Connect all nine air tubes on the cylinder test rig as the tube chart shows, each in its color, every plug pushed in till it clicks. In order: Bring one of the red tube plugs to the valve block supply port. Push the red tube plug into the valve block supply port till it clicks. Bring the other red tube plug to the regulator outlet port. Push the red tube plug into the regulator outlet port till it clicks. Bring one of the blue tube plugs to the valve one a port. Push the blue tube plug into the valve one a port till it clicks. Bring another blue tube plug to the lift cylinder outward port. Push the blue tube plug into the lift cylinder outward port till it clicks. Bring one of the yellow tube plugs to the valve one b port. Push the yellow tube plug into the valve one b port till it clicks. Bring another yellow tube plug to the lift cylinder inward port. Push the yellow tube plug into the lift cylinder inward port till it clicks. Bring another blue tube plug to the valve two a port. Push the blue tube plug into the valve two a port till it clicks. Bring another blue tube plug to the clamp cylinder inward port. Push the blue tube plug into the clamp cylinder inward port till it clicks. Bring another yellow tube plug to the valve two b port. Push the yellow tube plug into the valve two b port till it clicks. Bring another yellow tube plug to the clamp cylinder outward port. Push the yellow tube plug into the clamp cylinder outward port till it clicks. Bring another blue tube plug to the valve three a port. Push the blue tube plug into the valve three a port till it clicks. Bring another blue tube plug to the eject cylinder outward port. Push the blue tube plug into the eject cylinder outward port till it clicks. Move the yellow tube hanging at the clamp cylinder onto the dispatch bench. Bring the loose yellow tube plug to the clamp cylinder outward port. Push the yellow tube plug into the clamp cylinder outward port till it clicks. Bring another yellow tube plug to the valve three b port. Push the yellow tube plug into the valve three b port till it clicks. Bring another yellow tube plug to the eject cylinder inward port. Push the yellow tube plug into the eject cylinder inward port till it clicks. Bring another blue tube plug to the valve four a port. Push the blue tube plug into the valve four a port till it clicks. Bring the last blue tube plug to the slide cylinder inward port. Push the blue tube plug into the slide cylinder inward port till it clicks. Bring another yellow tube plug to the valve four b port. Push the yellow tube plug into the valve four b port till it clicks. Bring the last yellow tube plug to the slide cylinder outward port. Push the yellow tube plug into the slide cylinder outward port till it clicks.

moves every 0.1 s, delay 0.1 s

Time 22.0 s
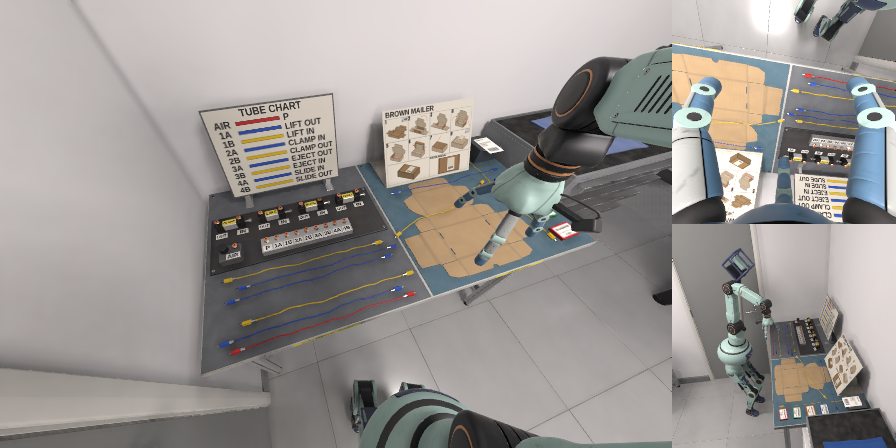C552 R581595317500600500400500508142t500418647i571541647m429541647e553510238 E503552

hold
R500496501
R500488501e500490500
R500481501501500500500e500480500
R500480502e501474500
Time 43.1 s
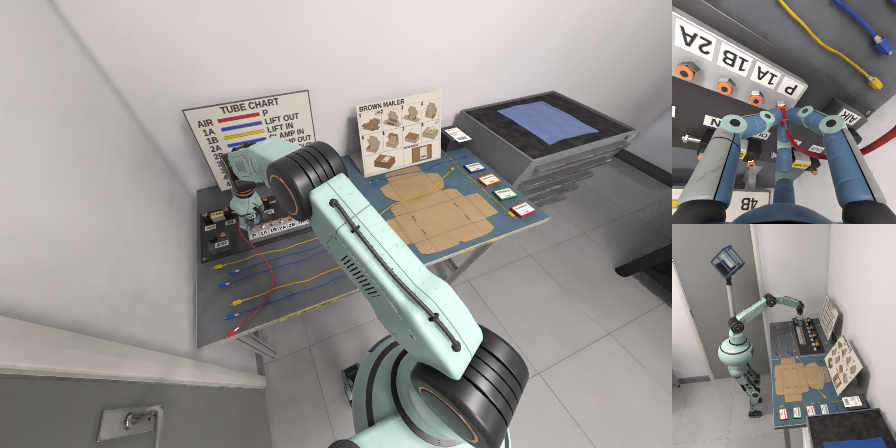C553 R427663373484599494407483468007t500488646i510505645m490506646e491566319 E480553

R500496500i509506501m491505501
R500493500t500498501i503502501m497502501
R500489500t500501500
R500480500
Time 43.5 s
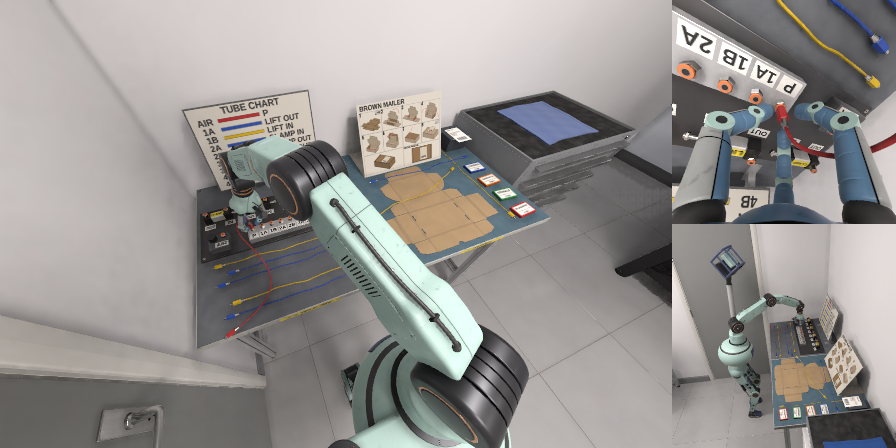C553 R427662373484598494407483468030t500477647i520511646m480511646e491565319 E480553

R500470499m501499500
R501458496
R502450493500502499500
R503453485501510496500
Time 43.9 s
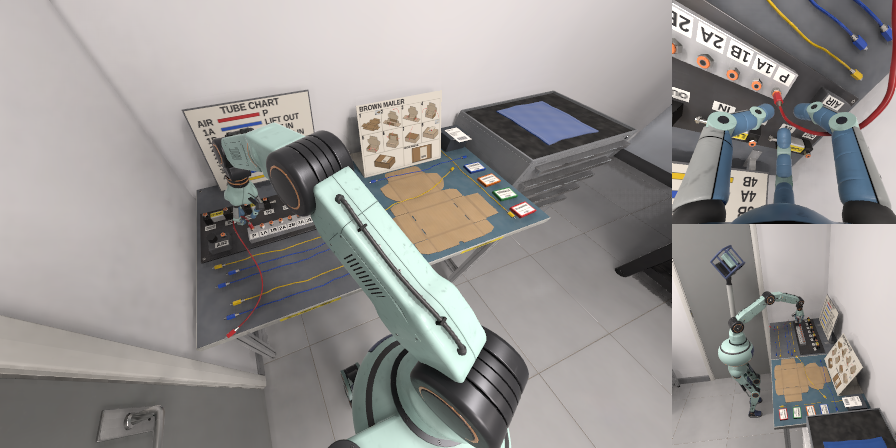C553 R427649372484598494407483468028t500478647i519511647m481511647e493559316 E480553

R504462478501519493500
R504474473501525491500
R505483471501528490500
R505489470500529489500
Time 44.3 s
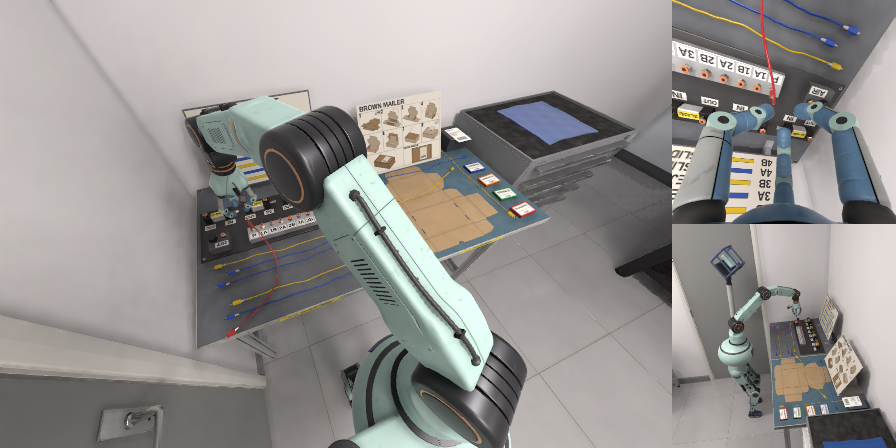C553 R429632364491600499401491492028t500478647i519511647m481511647e495547308 E480553

R505492469498529489500
R505496468497530489500
R505499468496530490500
R505501469495530491500
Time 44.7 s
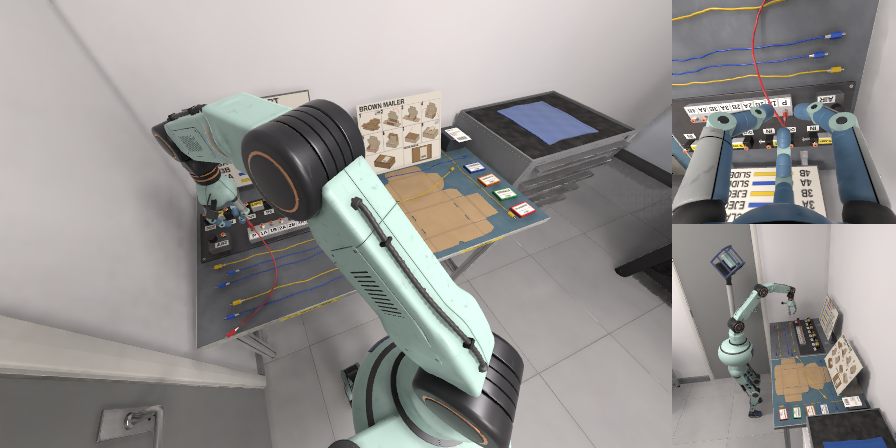C553 R432629350507600498407507535028t500478647i519511647m481510647e493543301 E480553

R505502469494530491500
R505504469492530491500
R505505469491529492500
R505507470491529494500
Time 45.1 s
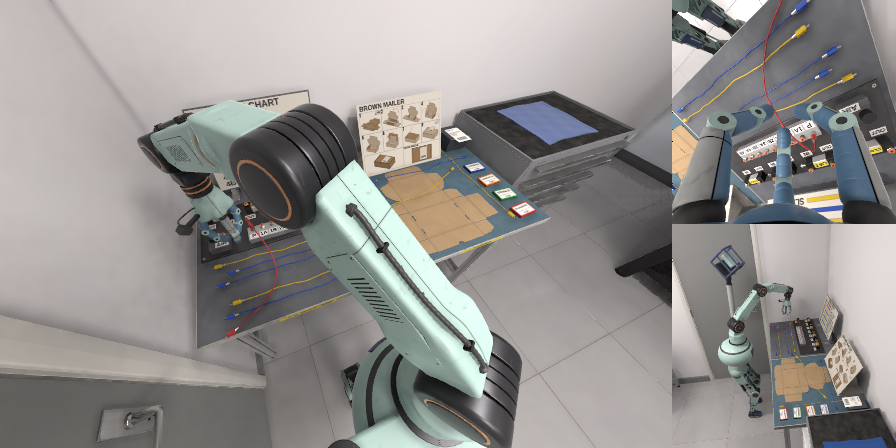C553 R434629336516597484434523571028t500478647i519511647m481510647e491543299 E480553

R505508470491530495500
R506509470490530496500
R506510471489529497500
R507512471489529498500
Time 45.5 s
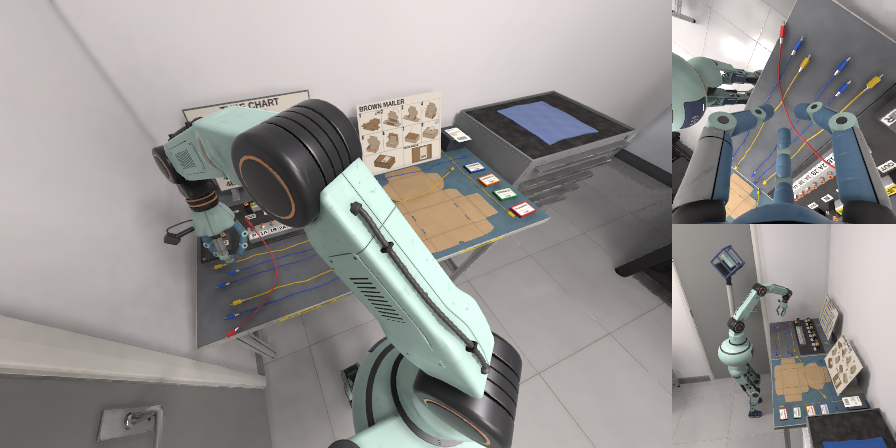C553 R436633322511593464472537588028t500478647i519511647m481510647e493541298 E480553

R507514471489530499500
R507516471489531501500
R507518472489530502500
R506521472490529504500
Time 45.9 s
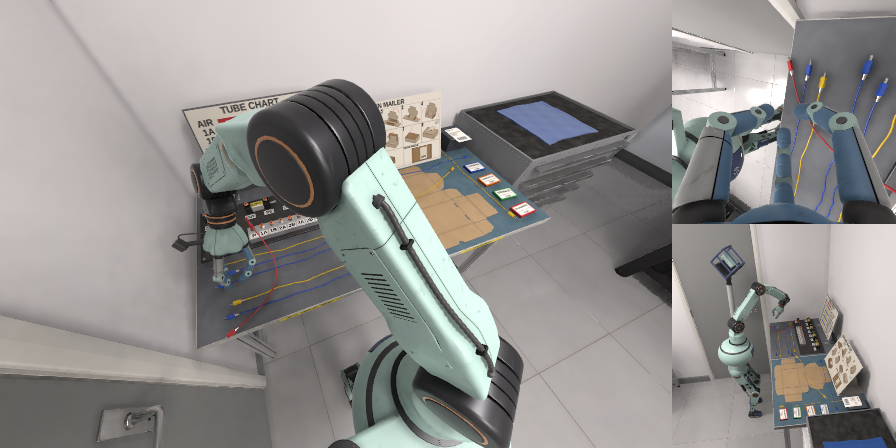C553 R438639308493585448513552584027t500478647i519511647m481510647e499536298 E480553

R506523472490529505500
R506528472490530506500
R506532474491529506500
R504533480493526506500
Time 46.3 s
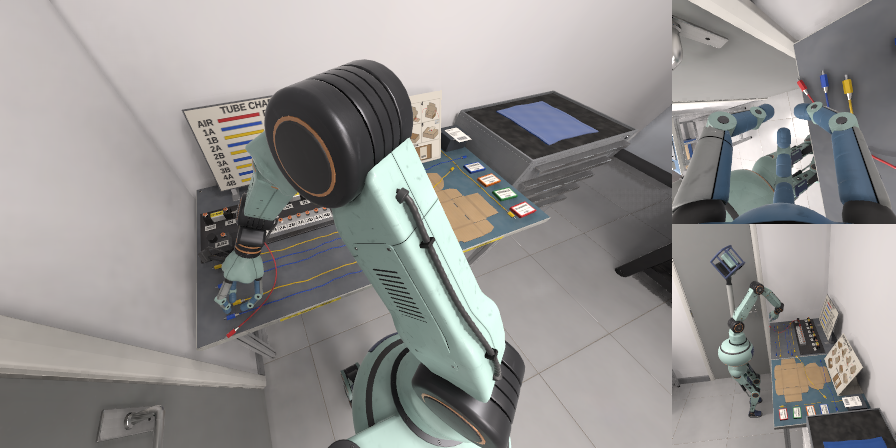C553 R439649296463575446542566562027t500478647i519511647m481510647e503533298 E480553

R503534485495523506500
R502530491498514504500
R500522495500506502500
R499513497
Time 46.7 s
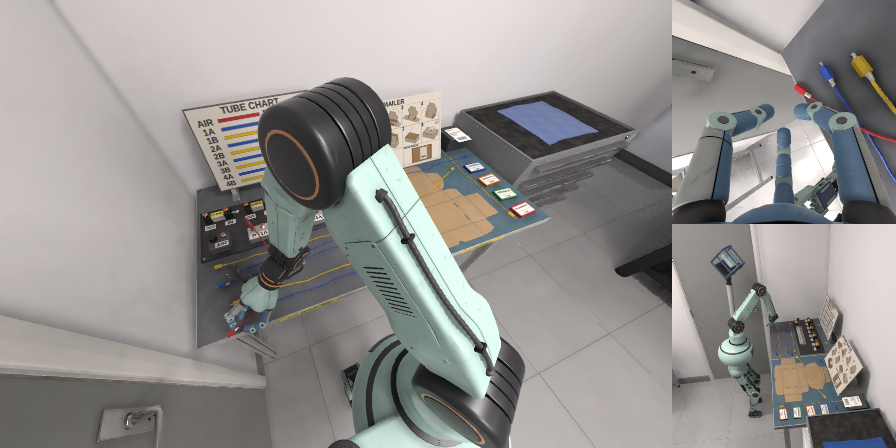C553 R439662289442568455554574541027t500478647i519511647m481510647e499538301 E480553

R500505499
R500502500500500500500
hold
hold
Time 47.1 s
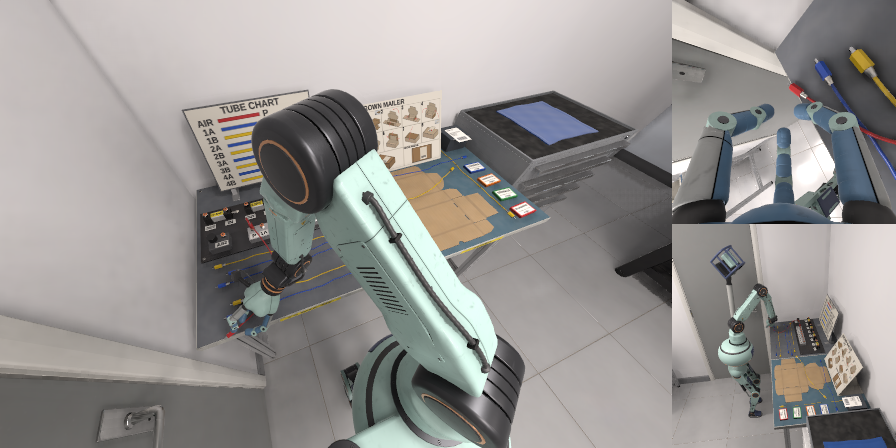C553 R439666289440567456554574540027t500478647i519511647m481510647e497541302 E480553

hold
R495507507500496500500
R489515513500492500500
R488519512499492500500
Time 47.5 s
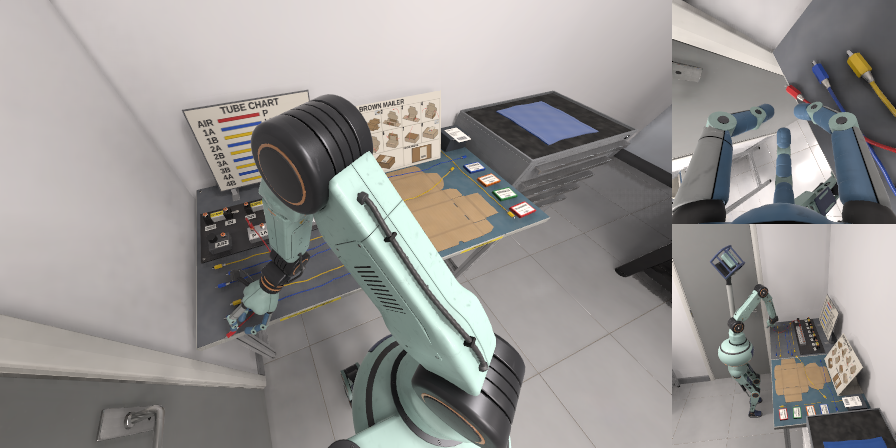C553 R437668291442567454552574542027t500478647i519511647m481510647e496542304 E480553

R490517505499494500500
R495513501500496500500
R498509500
R498505499
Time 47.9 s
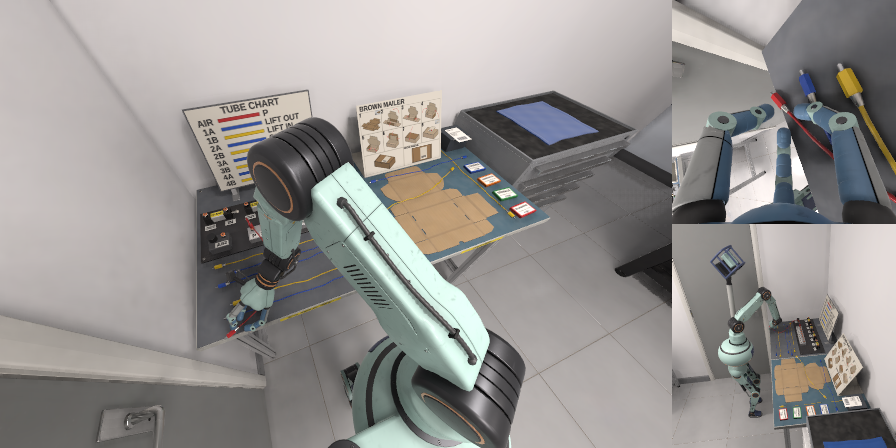C553 R434675292447567448549574546027t500478647i519511647m481510647e491551308 E480553

R497501497
R495500495
R493500493i500500499
R492500492
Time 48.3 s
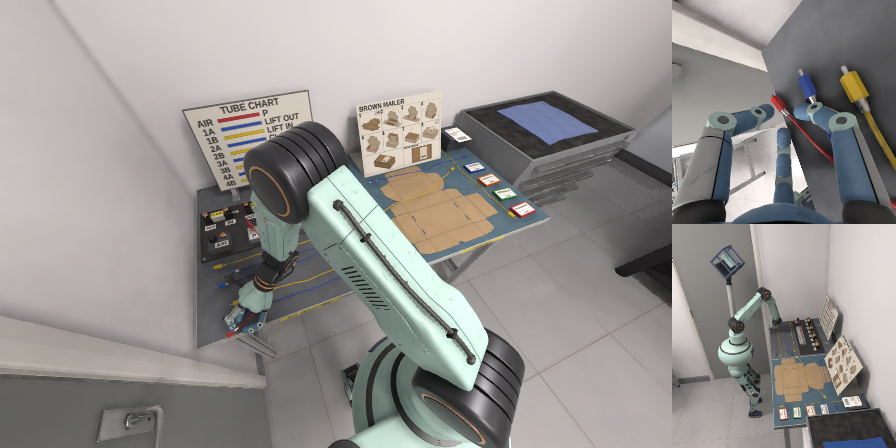C553 R433675291446567449549574546027t500478647i519511647m481510647e490552307 E480553

R493500492
R494500493
R495500495
R496501497
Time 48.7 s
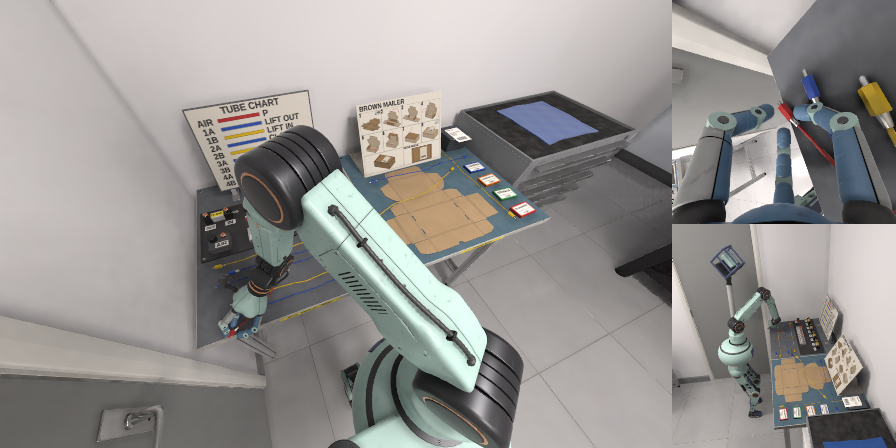C553 R430675288446567449549574546027t500478647i518511646m481510647e488552305 E480553

hold
R499502499i501499501
R499504499
hold
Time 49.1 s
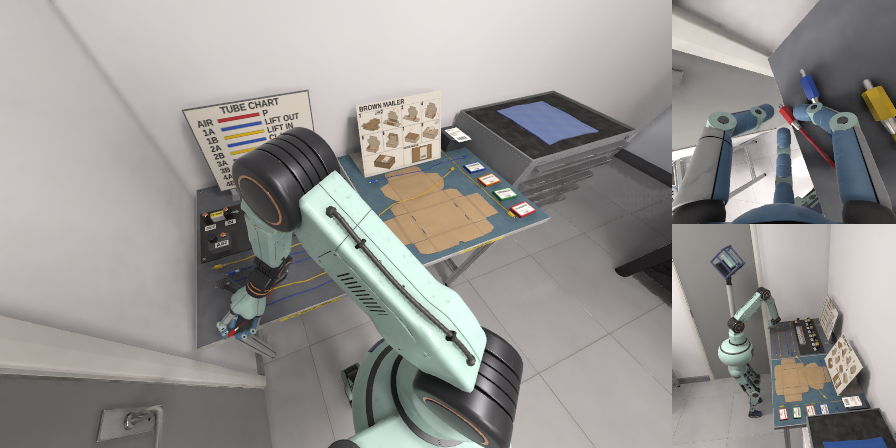C553 R429676288446567449549574546027t500478647i518510646m481510647e487552305 E480553

Ri501501501
hold
Ri502502501
Rt500506500i496499501m505497500
R499502498t500505499i497500499m504498498
R499503498t500514494i483491491m517490491
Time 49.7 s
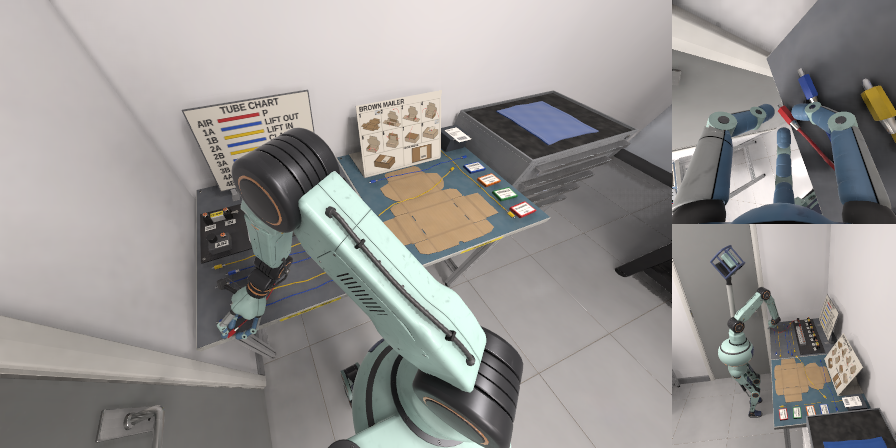C553 R429676288446567449549574546024t500480647i518509646m482510647e487552305 E480553

Rt500524486i469484478m530483478
Rt500528480i465481469m534481469
R499500500t500520486i467485472m532485472
Ri467485471
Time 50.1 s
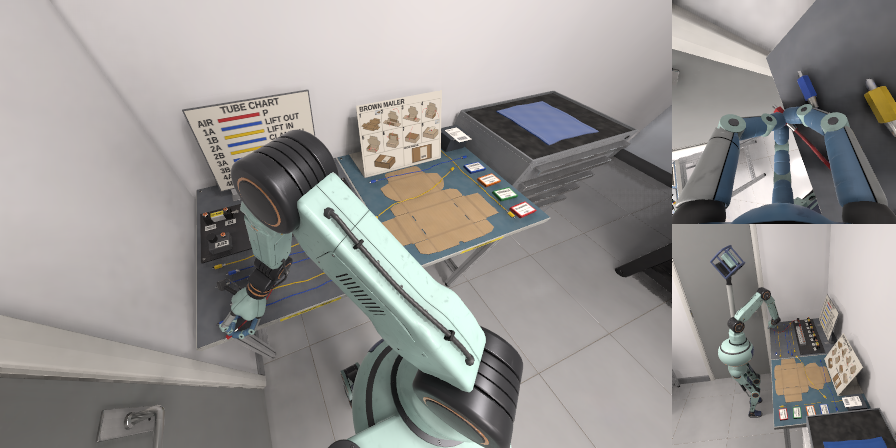C553 R429677287446567449549574546002t500495640i510502643m490502642e487553305 E480553

hold
Ri467485470m533485470
R500497500
R500494500
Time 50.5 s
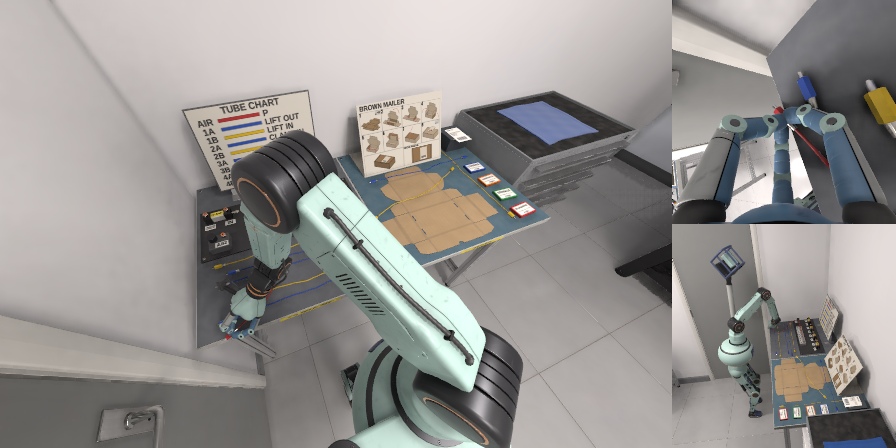C553 R429677287446567449549574546000t500496640i510502643m490502643e486553305 E480553

R500489500
R500486500
R500484500
R500485500
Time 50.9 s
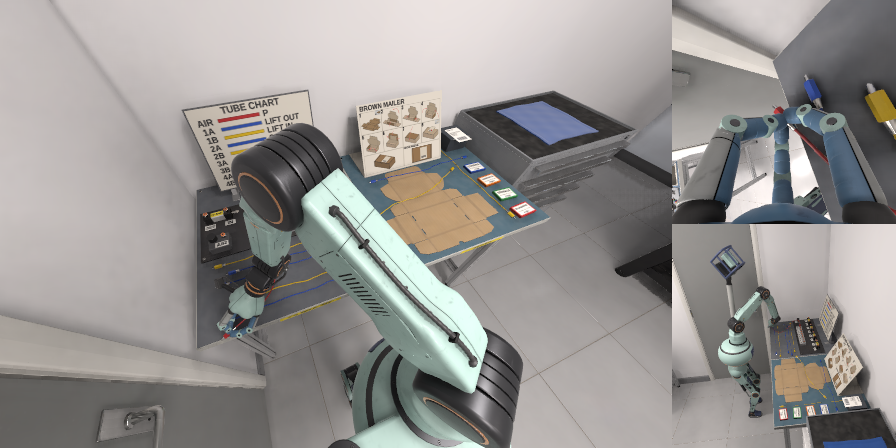C553 R429672287446567449549574546000t500496640i510502643m490502643e488550303 E480553

R500491500
R500497500
hold
hold
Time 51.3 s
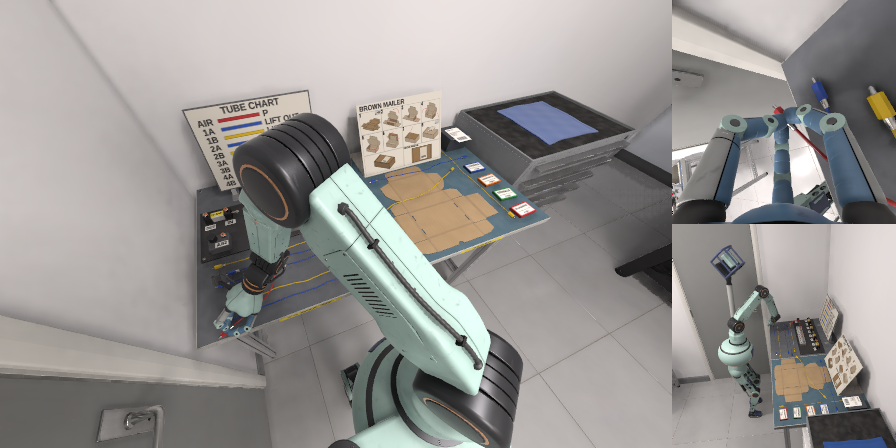C553 R429668287446567449549574546000t500496640i510502643m490502643e490546302 E480553

R499489502500496501500
R497479506500491501500
R495476511500483500500
R493477516500475500500
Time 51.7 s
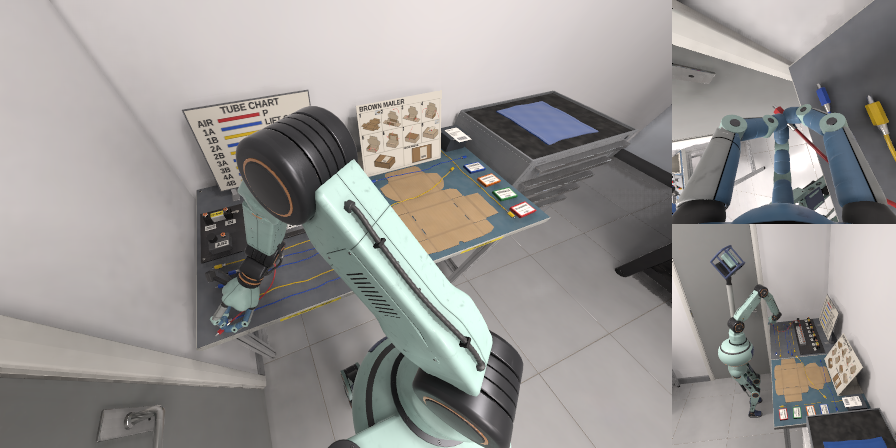C553 R428662289451567444543575551000t500496640i510502643m490502643e492544302 E480553

R491480521500471500500
R490483523500470499500
R490485525500469499500
R490487524500469500500
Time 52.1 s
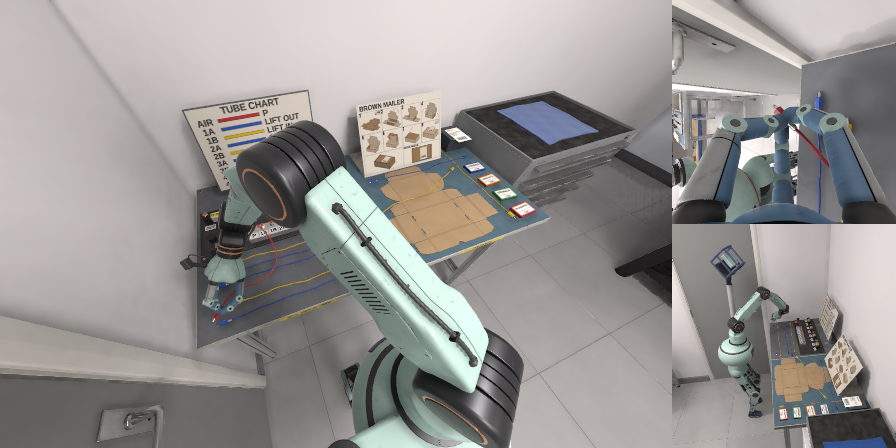C553 R425654298479567429519574565000t500496639i510501643m490502643e489550305 E480553

R490489524500469500500
R489491523500469500500
R489492522503469501500
R490493520508470502500
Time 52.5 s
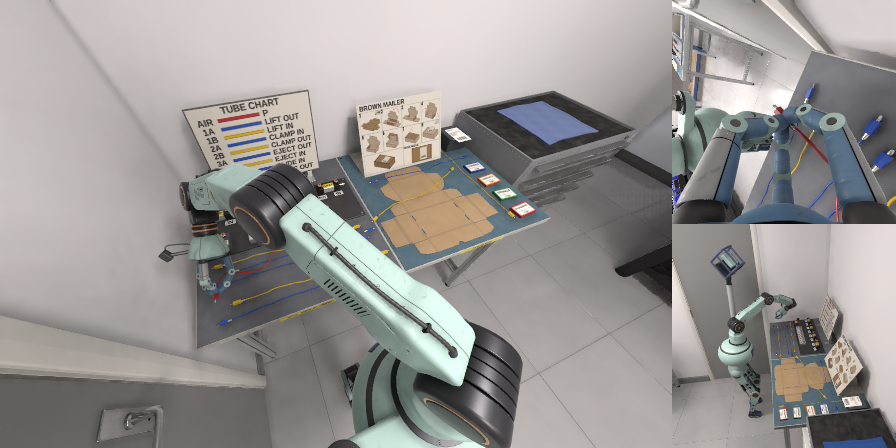C553 R422649309514568428487573567000t500497639i510501643m490502643e479568308 E480553

R492493519511471505500
R492493518512472507500
R492494518512473509500
R492495519512472511500
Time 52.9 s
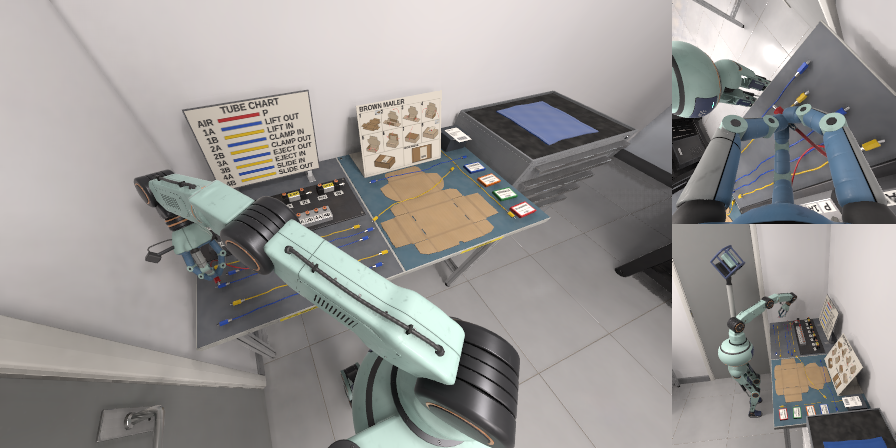C553 R419646318534580451454560566000t500497639i510501643m490502643e472582304 E480553

R492495520512473512500
R493496520511474514500
R493496522511474517500
R494496523510475518500
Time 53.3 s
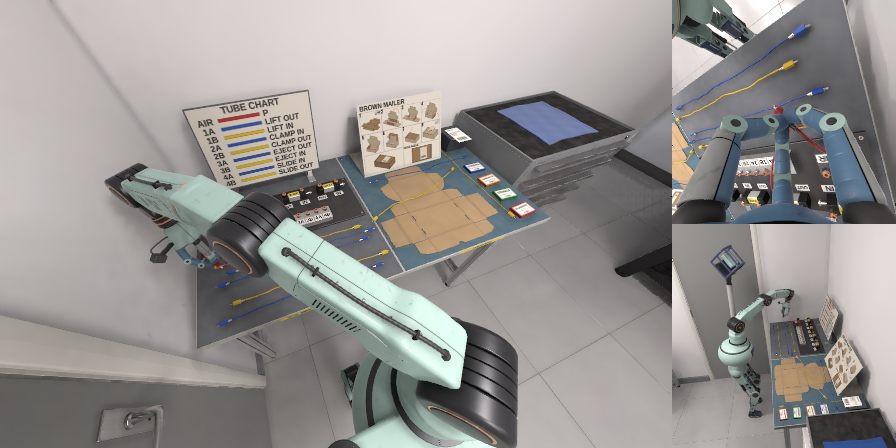C553 R417644328531593479422537550000t500497639i510501643m490503643e471575300 E480553

R495497523508476519500
R494498525507478522500
R493498527507485525500
R493499530506491528500
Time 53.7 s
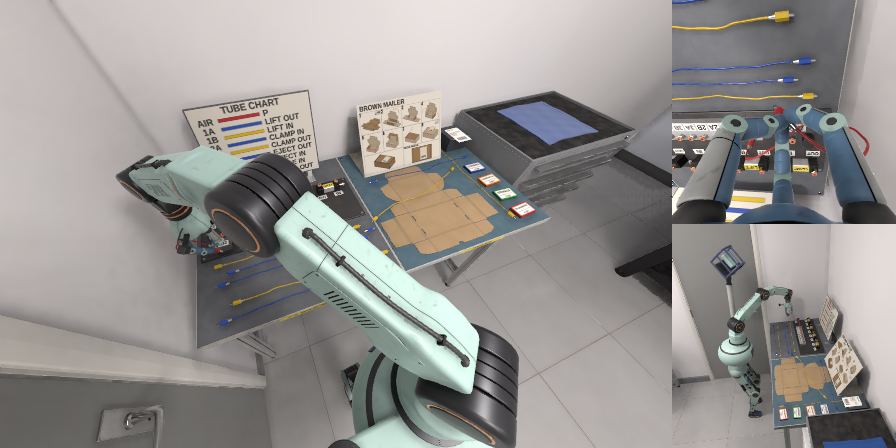C553 R413644340506600498403506523000t500497639i510502644m490503643e479557298 E480553

R493502531505496530500
R493503531505499531500
R493504527505501529500
R494506524504501526500
